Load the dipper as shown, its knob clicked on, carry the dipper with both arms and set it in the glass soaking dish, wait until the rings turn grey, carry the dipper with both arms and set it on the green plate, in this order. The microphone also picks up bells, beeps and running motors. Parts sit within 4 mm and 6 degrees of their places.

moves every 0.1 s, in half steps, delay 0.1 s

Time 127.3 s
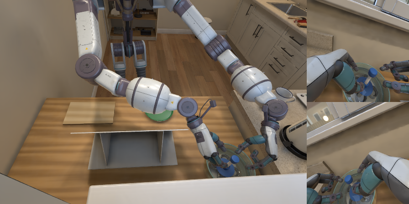C549 R582652314577561482477499403027t521525653i522592655m509554593e441612393 L608660314430568478471500596028t522476653i522409655m509446593e601613457

hold
hold
hold
hold
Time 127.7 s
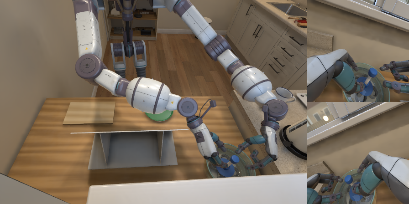C549 R582652314577561482477499403027t521525653i522592655m509554593e441612393 L608660314430568478471500596028t522476653i522409655m509446593e601613457

hold
hold
hold
hold
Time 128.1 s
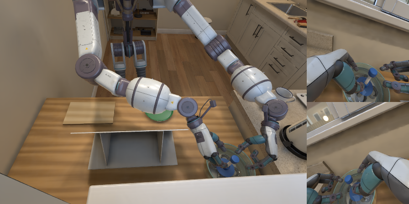C549 R582652314577561482477499403027t521525653i522592655m509554593e441612393 L608660314430568478471500596028t522476653i522409655m509446593e601613457

hold
hold
hold
hold
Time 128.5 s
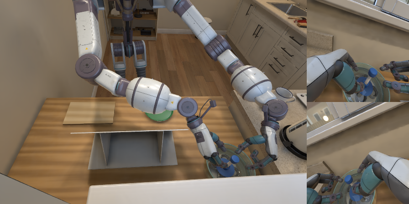C549 R582652314577561482477499403027t521525653i522592655m509554593e441612393 L608660314430568478471500596028t522476653i522409655m509446593e601613457

hold
hold
hold
hold
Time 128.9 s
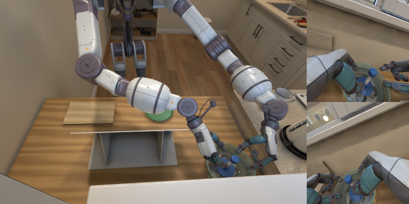C549 R582652314577561482477499403027t521525653i522592655m509554593e441612393 L608660314430568478471500596028t522476653i522409655m509446593e601613457

hold
hold
hold
hold
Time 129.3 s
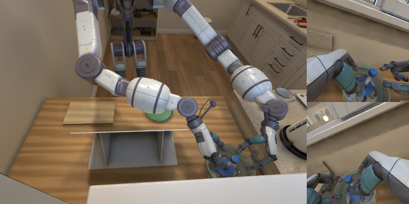C549 R582652314577561482477499403027t521525653i522592655m509554593e441612393 L608660314430568478471500596028t522476653i522409655m509446593e601613457

hold
hold
hold
hold
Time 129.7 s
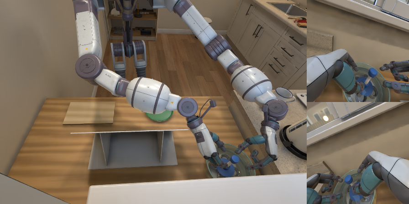C549 R582652314577561482477499403027t521525653i522592655m509554593e441612393 L608660314430568478471500596028t522476653i522409655m509446593e601613457

hold
hold
hold
hold
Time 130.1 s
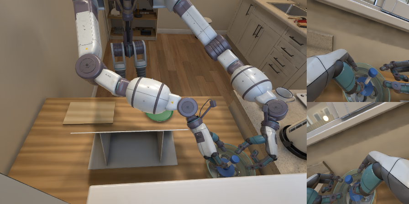C549 R582652314577561482477499403027t521525653i522592655m509554593e441612393 L608660314430568478471500596028t522476653i522409655m509446593e601613457

hold
hold
hold
hold
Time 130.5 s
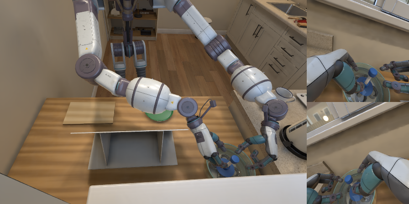C549 R582652314577561482477499403027t521525653i522592655m509554593e441612393 L608660314430568478471500596028t522476653i522409655m509446593e601613457

hold
hold
hold
hold
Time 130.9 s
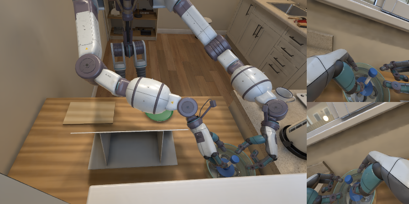C549 R582652314577561482477499403027t521525653i522592655m509554593e441612393 L608660314430568478471500596028t522476653i522409655m509446593e601613457

hold
hold
hold
hold
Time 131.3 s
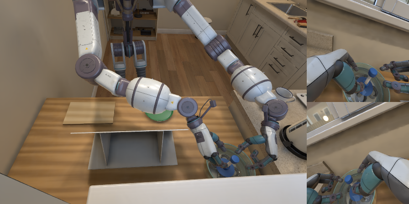C549 R582652314577561482477499403027t521525653i522592655m509554593e441612393 L608660314430568478471500596028t522476653i522409655m509446593e601613457

hold
hold
hold
hold
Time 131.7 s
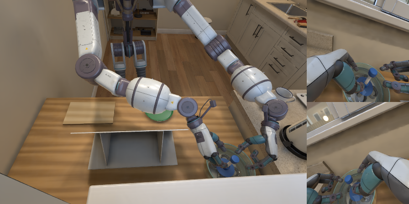C549 R582652314577561482477499403027t521525653i522592655m509554593e441612393 L608660314430568478471500596028t522476653i522409655m509446593e601613457

hold
hold
hold
hold
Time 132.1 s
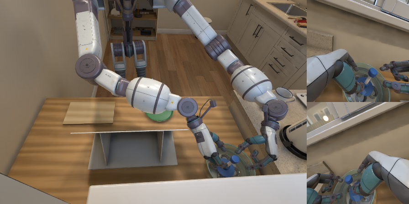C549 R582652314577561482477499403027t521525653i522592655m509554593e441612393 L608660314430568478471500596028t522476653i522409655m509446593e601613457

hold
hold
hold
hold
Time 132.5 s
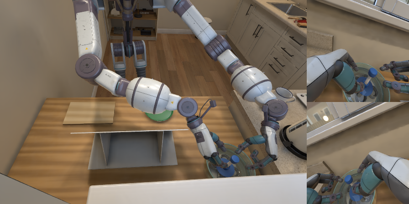C549 R582652314577561482477499403027t521525653i522592655m509554593e441612393 L608660314430568478471500596028t522476653i522409655m509446593e601613457

hold
hold
hold
hold
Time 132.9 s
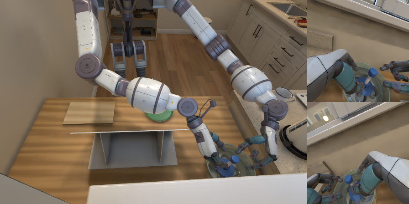C549 R582652314577561482477499403027t521525653i522592655m509554593e441612393 L608660314430568478471500596028t522476653i522409655m509446593e601613457

hold
hold
hold
hold
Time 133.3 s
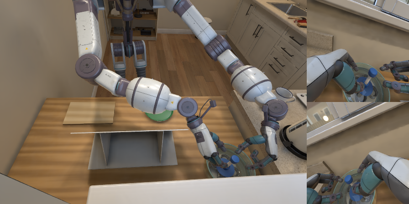C549 R582652314577561482477499403027t521525653i522592655m509554593e441612393 L608660314430568478471500596028t522476653i522409655m509446593e601613457

hold
hold
hold
hold
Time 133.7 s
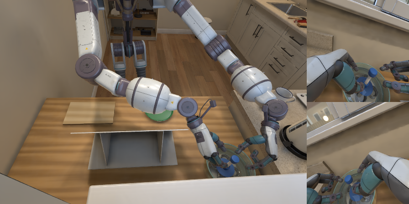C549 R582652314577561482477499403027t521525653i522592655m509554593e441612393 L608660314430568478471500596028t522476653i522409655m509446593e601613457

hold
hold
hold
hold
